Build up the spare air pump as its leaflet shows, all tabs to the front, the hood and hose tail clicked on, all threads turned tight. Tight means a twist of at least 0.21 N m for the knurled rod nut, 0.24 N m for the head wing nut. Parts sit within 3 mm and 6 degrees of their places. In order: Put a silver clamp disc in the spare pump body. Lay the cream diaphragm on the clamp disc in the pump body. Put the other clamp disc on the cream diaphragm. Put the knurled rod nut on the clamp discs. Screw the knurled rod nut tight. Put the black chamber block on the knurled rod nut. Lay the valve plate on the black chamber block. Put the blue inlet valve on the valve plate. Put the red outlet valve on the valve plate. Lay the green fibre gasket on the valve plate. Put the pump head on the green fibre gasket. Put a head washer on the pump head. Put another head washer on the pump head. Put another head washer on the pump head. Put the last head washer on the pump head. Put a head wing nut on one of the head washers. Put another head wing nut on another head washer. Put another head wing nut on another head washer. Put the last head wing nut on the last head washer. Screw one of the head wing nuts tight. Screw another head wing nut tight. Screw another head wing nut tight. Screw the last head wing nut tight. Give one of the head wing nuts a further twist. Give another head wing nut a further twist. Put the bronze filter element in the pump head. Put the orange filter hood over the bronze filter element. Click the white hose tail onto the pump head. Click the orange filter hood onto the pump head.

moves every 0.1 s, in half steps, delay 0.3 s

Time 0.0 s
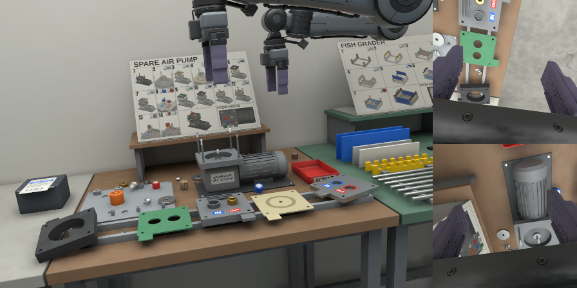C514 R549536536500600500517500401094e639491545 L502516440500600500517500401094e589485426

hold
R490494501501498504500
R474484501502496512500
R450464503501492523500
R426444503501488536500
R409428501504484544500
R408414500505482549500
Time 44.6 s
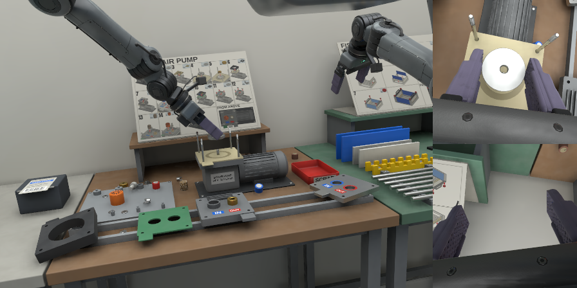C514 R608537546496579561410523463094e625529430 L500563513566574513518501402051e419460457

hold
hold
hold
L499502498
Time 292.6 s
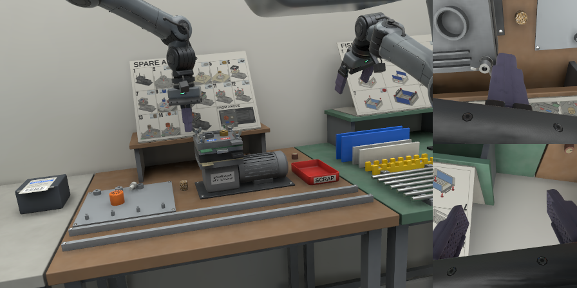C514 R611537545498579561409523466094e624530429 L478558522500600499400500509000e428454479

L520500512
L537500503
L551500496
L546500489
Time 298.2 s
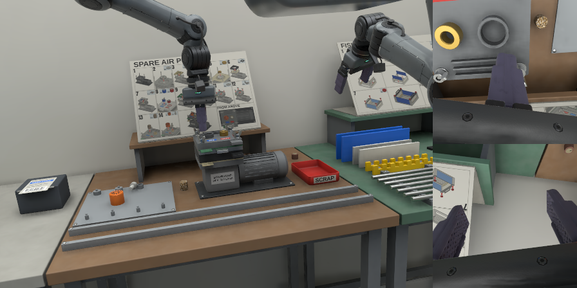C514 R611537545498579561409523466094e623530429 L488558518500600500400500509000e433456485

L449500504e479488476
L454500511
L472500519
L491500536
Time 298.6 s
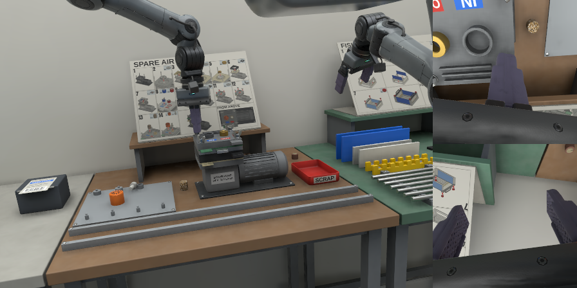C514 R611537545498579561409523466094e623530429 L483558517500600500400500509000e429456480

L503500553
L509500553
L510498539
L514500522
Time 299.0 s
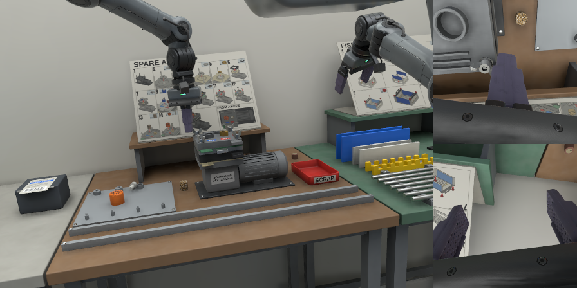C514 R611537545498579561409523466094e623530430 L478559522500600499400500509000e428454479

L519500513
L537500503
L550500497
L546500489e517500517
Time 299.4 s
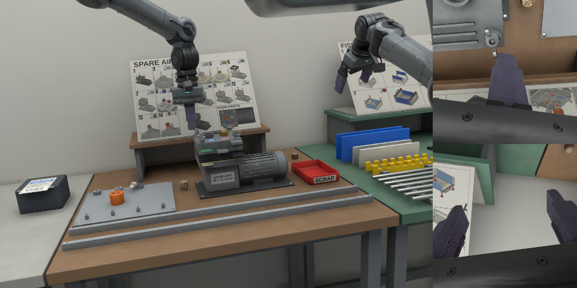C514 R611537545498579561409523466094e624530430 L480558529500600500400500509000e433455485

L528500481e505496506
L509500464
L497500450
L494492463
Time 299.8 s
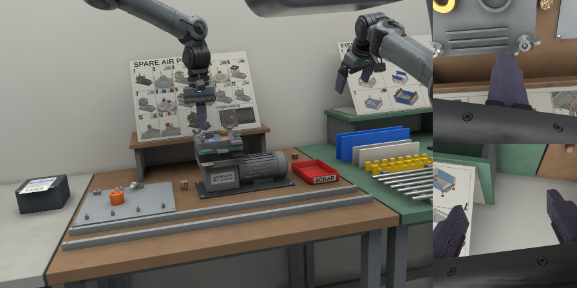C514 R611537545498579561409523467094e624530430 L489558528500600500400500509000e437455489

L497482484
L500480500
L501486502
L500494500
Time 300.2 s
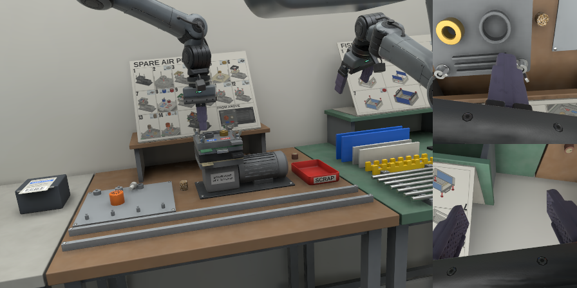C514 R611537545498579561409523466094e623530430 L489557520500600500400500509000e434455486

hold
hold
L498496501500524500519
L497492500500550500500
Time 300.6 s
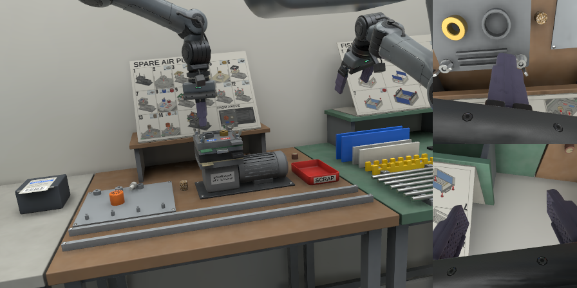C514 R611537545498579561409523466094e623530430 L489555521500600500400500509000e433454485

L496490501500576500500e503480503
Re502496499 L494490502500598500500e503474503
L493492504500606500500e501476502
L490496503500608500500e500480503
